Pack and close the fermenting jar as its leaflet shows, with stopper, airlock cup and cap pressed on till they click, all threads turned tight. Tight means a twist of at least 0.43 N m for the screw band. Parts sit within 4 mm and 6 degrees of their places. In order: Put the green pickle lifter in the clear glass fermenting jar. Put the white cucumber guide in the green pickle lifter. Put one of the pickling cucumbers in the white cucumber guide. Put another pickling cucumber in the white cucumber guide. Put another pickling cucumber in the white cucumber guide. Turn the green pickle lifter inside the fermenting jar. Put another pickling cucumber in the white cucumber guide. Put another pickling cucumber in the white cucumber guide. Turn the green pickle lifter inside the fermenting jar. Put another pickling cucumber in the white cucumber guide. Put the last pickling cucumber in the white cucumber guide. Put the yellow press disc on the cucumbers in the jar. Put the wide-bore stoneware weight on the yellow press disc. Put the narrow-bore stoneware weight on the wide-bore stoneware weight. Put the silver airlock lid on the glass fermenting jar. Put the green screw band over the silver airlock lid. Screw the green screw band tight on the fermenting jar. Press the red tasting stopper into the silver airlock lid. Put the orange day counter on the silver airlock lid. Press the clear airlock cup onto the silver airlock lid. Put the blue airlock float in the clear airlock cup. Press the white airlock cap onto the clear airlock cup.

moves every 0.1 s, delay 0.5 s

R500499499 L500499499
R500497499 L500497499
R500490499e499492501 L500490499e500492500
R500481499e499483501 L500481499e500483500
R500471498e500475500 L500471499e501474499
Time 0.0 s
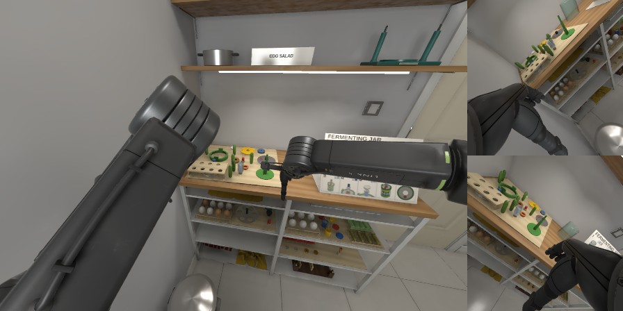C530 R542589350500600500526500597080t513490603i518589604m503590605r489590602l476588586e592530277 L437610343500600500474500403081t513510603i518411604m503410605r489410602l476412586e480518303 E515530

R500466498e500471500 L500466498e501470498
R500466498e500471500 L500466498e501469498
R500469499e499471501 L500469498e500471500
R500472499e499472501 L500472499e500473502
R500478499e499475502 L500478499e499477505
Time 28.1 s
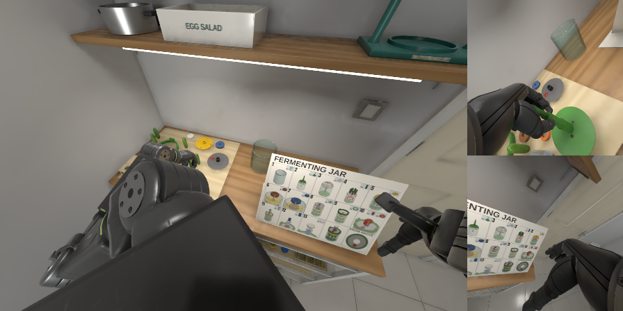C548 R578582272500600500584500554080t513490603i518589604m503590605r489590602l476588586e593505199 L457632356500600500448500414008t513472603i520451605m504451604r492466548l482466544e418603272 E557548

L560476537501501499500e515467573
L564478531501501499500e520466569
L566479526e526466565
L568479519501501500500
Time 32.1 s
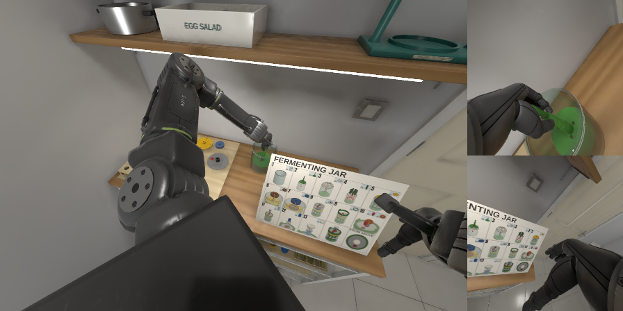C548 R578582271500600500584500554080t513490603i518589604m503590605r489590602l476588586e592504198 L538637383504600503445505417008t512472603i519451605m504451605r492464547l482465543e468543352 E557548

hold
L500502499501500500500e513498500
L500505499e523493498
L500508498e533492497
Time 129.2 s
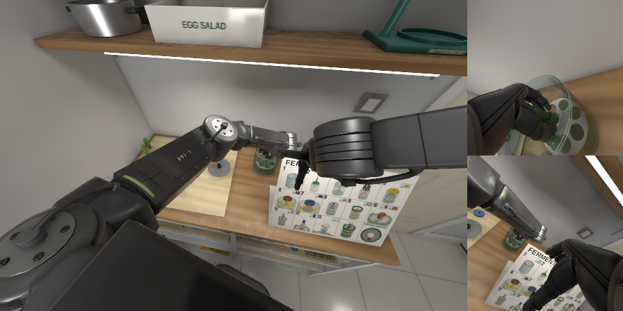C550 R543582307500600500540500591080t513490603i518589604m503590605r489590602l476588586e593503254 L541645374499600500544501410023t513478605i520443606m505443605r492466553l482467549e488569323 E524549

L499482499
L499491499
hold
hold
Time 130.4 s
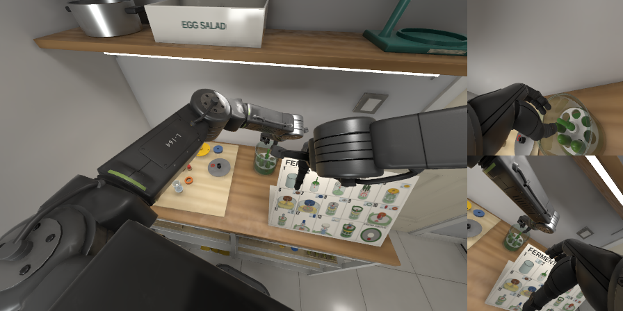C550 R543582307500600500540500591080t513490603i518589604m503590605r489590602l476588586e593503254 L539627374499600500541501409028t513481605i520440606m505440605r492466555l482467550e482555327 E524549

L441504490498525510500e444484503
L441504489498525510500e444486500
L441505489499524510500e441494497
L441505489499524510500e438504494
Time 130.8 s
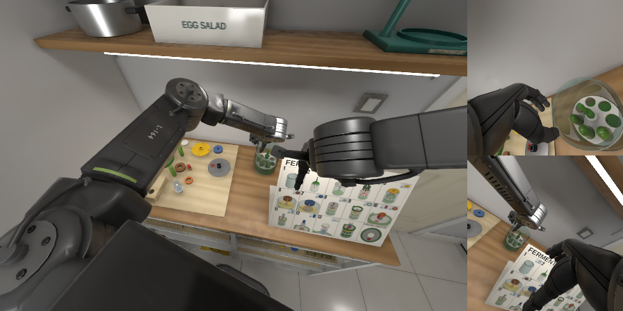C550 R543582307500600500540500591080t513490603i518589604m503590605r489590602l476588586e594503254 L524628372490600499520501402038t513486605i520435606m505435605r492466555l482467550e467550331 E524549

L441505489500524510500e432510489
L441504489501525510500e430516484
L442504489502525510500e428518478
L442504489502525510500e430521473
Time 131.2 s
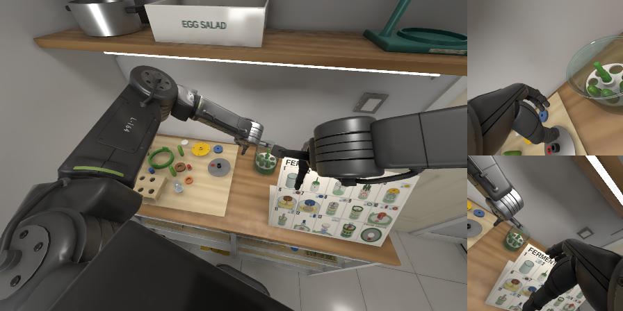C550 R543581307500600500540500592080t513490603i518589604m503590605r489590602l476588586e594503253 L506630369480598502493501400039t513486605i520435606m505435605r492466555l482467550e450545332 E524549

L442504489503524510500e431520465
L441504489503524509500e433519459
L441502489504524509500e438514455
L441502489505525509500e441509450
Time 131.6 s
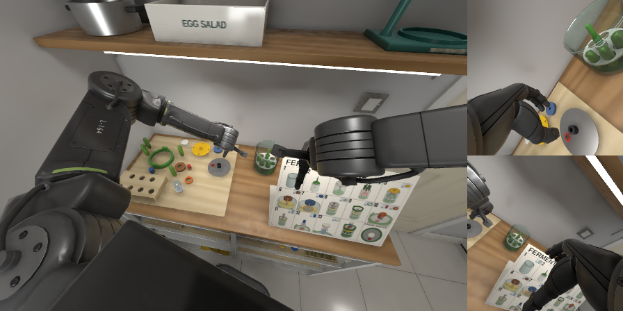C550 R543581307500600500540500591080t513490603i518589604m503590605r489590602l476588586e594503253 L490631367472596508471499404039t513486605i520435606m505435605r492466555l482467550e434547329 E524549

L441500488506525508500e447507446
L441500488506525508500e450505442
L440499488506525508500e455503439
L441498488507525507500
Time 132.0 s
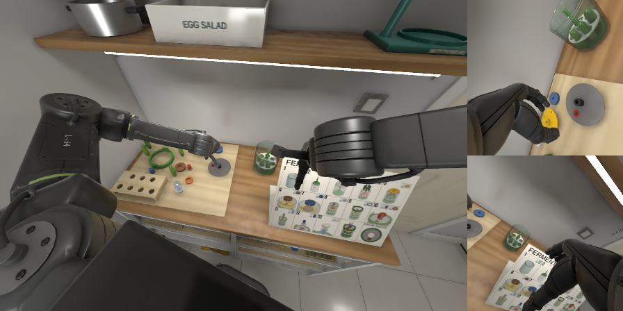C550 R543581307500600500540500591080t513490603i518589604m503590605r489590602l476588586e594503254 L472632364466592519447498415039t513486605i520435606m505435605r492466555l482467550e412554320 E524549

L441498489507524507500
L442501489507524506500
L445505490507523506500
L457513492506517505500
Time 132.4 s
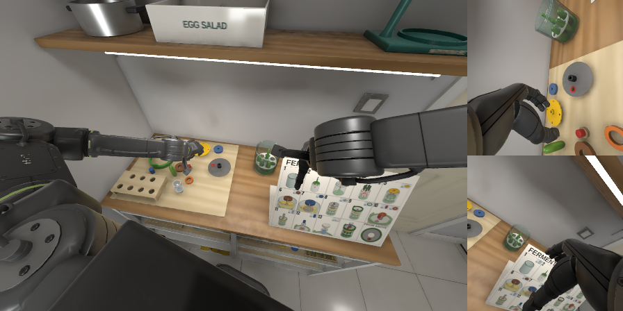C550 R543581307500600500540500591080t513490603i518589604m503590605r489590602l476588586e594503254 L454633362465588533427496432039t513486605i520435606m505435605r492466555l482467550e395556304 E524549

L473520495504511503500
L487518497
L496512498501502501500
hold
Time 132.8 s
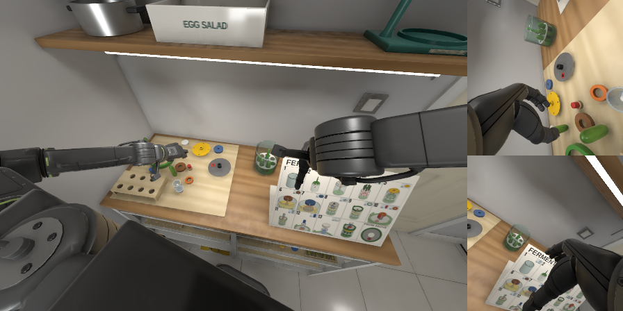C550 R543581307500600500540500591080t513490603i518589604m503590605r489590602l476588586e594504254 L436633359470583547412494453039t513486605i520435606m505435605r492466555l482467550e384557285 E524549

hold
L500499498
hold
L500501499t500496500i500503500m500503500
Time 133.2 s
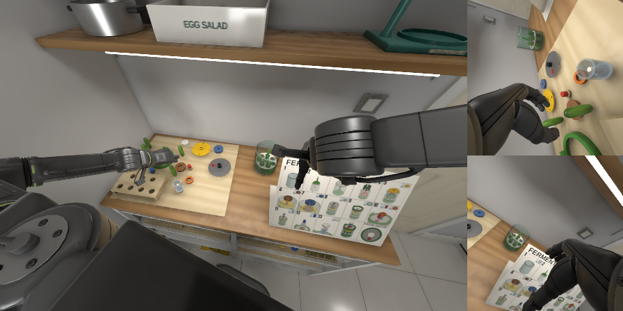C550 R543581308500600500540500591080t513490603i518589604m503590605r489590602l476588586e594504254 L427638358474580554407493465039t513486605i520435606m505435605r492466555l482467550e382556279 E524549

L501510499t500491500i500509500m500508500
L501520499t500488500i500512500m500512500
L500528499t500497500i500502500m500501500e507510516
L500529499t500494499i500503499m500503499r500500498l500500498e508506520
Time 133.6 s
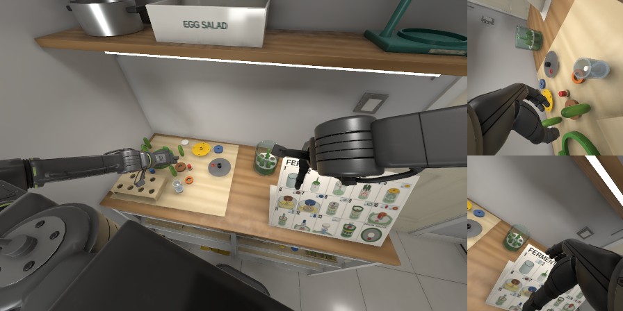C550 R543581307500600500540500591080t513490603i518589604m503590605r489590602l476588586e594504254 L427639358473579555407493464039t513486605i520435606m505435605r492466555l482467550e382557279 E524549

L500522498t500497500i500503500m500504500r500500501l500500501e507502518
Lt500497499i500504499m500503499r499500500l500499500
Lt500497499i500504499m500503499r500500499l500499499
Lt500496499i500504499m500502499
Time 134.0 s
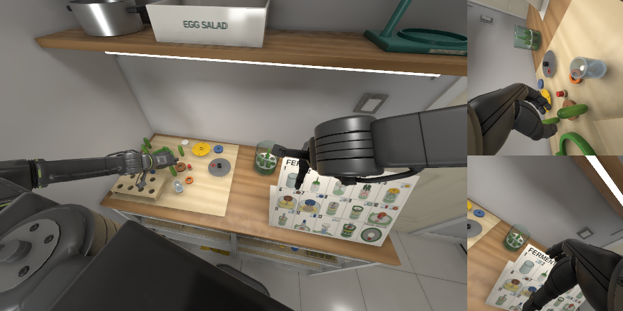C550 R543581308500600500540500591080t513490603i518589604m503590605r489590602l476588586e594504254 L427642358473579554407493464021t513477605i520444606m505443605r492466555l482467550e382558280 E524549

Lm500502500r500500498
Lr500500498l500500498
Lt501496499r500500498
Lr500500498l500500498
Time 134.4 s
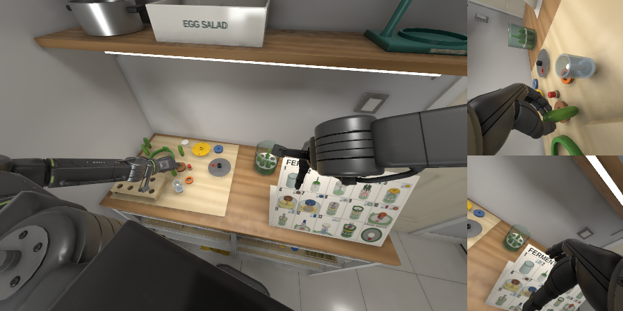C550 R543581307500600500540500591080t513490603i518589604m503590605r489590602l476588586e594503254 L427649358473579555407493464016t513475604i520446605m505446605r491466555l482467550e384559284 E524549

L500497499t501495499m500502500r500499498
L500487499
L501474499l501500499
L507459500t501495499i499503500m500503499
L516450502500501500500r500500499
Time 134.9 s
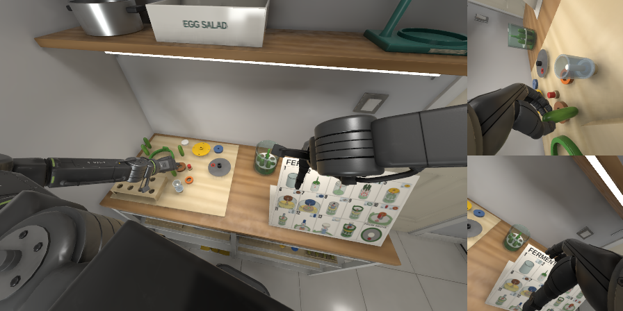C550 R543581308500600500540500591080t513490603i518589604m503590605r489590602l476588586e594504254 L427649358473579555407493464015t512474604i520448605m505447605r492466552l482466547e384559285 E524549

L534454506500502500500
L550464509500503500500
L563474512500503499500
L568479513500503499500
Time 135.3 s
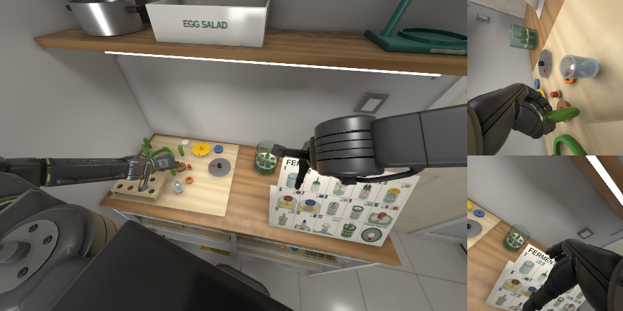C550 R543581307500600500540500591080t513490603i518589604m503590605r489590602l476588586e594503254 L427643358473580554407493464014t513474604i520447605m506447605r492465550l482466546e383557282 E524549

L569481513500503499500
L570481513501504499500
L570481513501504499500
L571482513t501496499
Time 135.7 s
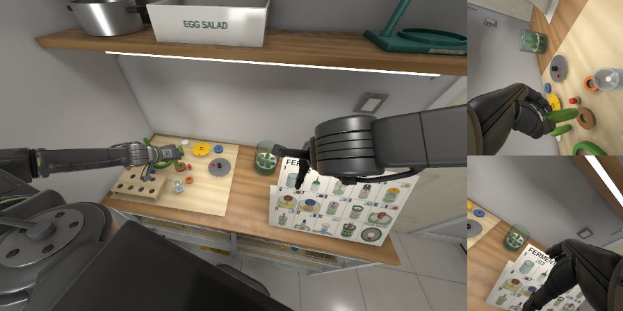C550 R543581308500600500540500591080t513490603i518589604m503590605r489590602l476588586e594504254 L437632360474580555406493466014t513474604i520448606m506447605r492465550l482466545e383554283 E524549

L571483513500503499500r500500501
L571484513500503499500e544507546
L572484513500504499500t500496499e547504544
L571483512e552503542
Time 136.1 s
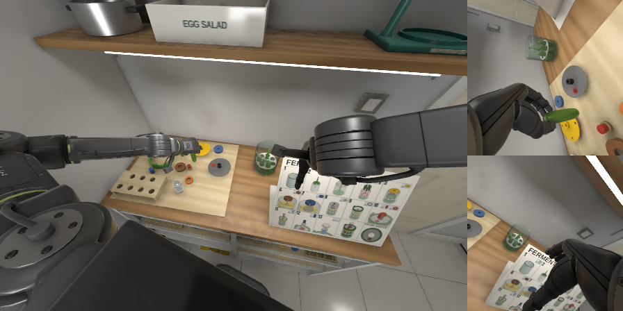C550 R543581307500600500540500591080t513490603i518589604m503590605r489590602l476588586e594503254 L460626365477580556405494470014t513474604i520448606m506447605r492465550l482466545e391558298 E524549

L571482512501504499500e553502538
L571481512e556501535
L570480512501504499500e556497531
L570479512500503499500
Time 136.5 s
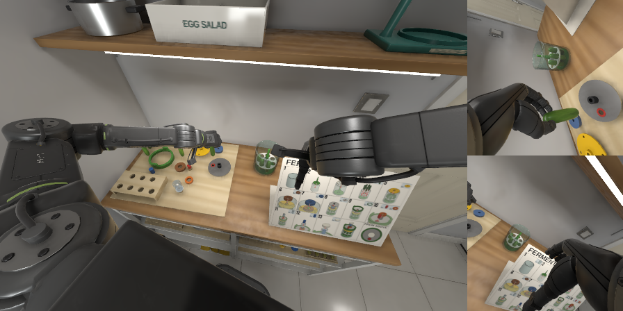C550 R543581307500600500540500591080t513490603i518589604m503590605r489590602l476588586e594503254 L482622370479580556404495472014t513474604i520448606m506447605r492465550l482466545e403561312 E524549

L569478512500504499500
L569477512
L567480512500503499500
L562485511501503498500
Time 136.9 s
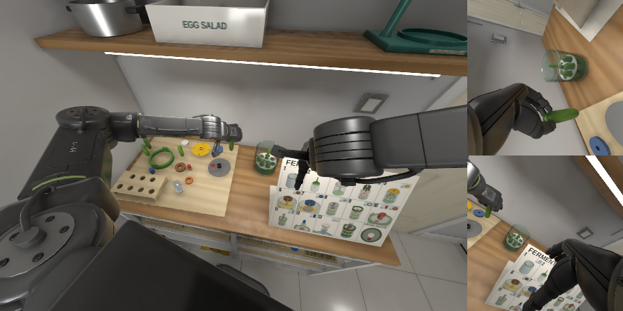C550 R543581307500600500540500591080t513490603i518589604m503590605r489590602l476588586e594503254 L501617374481580557403495475014t513474604i520448606m506447605r492465550l482466545e415561321 E524549

L546499508
L528512504501502499500
L512515501
L504510500
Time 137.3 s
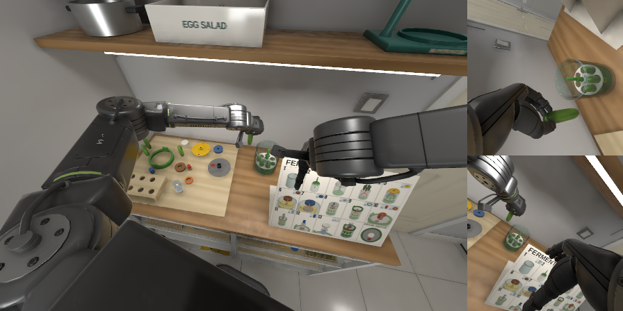C550 R543581307500600500540500591080t513490603i518589604m503590605r489590602l476588586e594503254 L524610379484581557402495479014t513474604i520448606m506447605r492465550l482466545e438560330 E524549

hold
hold
hold
hold
